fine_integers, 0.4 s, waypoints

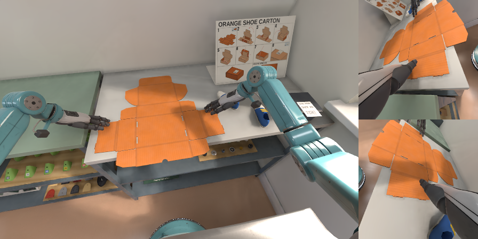R 529 -300 818, -15 -21 -97, 56 79 -26, 29, tips 55 104 74, 26 141 100, 4 154 102. L 528 309 818, -14 21 -97, -56 79 26, 28, tips 56 -104 75, 26 -141 101, 4 -153 102. Base. Head -10 52. Camera 152 -13 1330, 61 -11 -79, -17 -99 0
52866,-30041,81827,-9185,-29010,3809,2878,5501,10369,7449,2619,14121,9995,419,15373,10150,52783,30942,81842,9274,-28992,-3804,2843,5553,-10359,7473,2613,-14071,10051,418,-15333,10162,0,0,0,-1730,9083

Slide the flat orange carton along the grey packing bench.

47990,-29640,81798,-9016,-28996,3837,2884,5502,10365,7454,2695,14281,9775,386,15325,10208,47925,31314,81727,9123,-28991,-3815,2806,5532,-10372,7465,2694,-14282,9774,463,-15250,10327,4,-26,0,-1706,9079
